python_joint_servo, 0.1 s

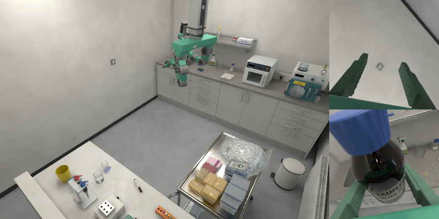R joints -3 15 63 60 75 123 -1, 557 -418 637, 28 -86 -43, -95 -31 0, 69. L joints -22 -55 44 130 133 79 -142, 408 169 413, 85 7 -53, -37 79 -48, 64. Torso joints 534. Base. Camera -1626 1720 1437, 65 -50 -57, -61 -79 -1
right.servo_j([-0.052, 0.257, 1.091, 1.044, 1.311, 2.142, -0.015])
right.gripper.move(0.069)
left.servo_j([-0.392, -0.961, 0.773, 2.277, 2.317, 1.380, -2.482])
left.gripper.move(0.064)
torso.move(0.534)
base.move(0.000, 0.000, 0.000)

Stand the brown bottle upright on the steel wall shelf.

right.servo_j([-0.055, 0.258, 1.091, 1.042, 1.307, 2.143, -0.015])
right.gripper.move(0.059)
left.servo_j([-0.389, -0.963, 0.772, 2.280, 2.322, 1.375, -2.484])
base.move(0.001, -0.059, -0.106)
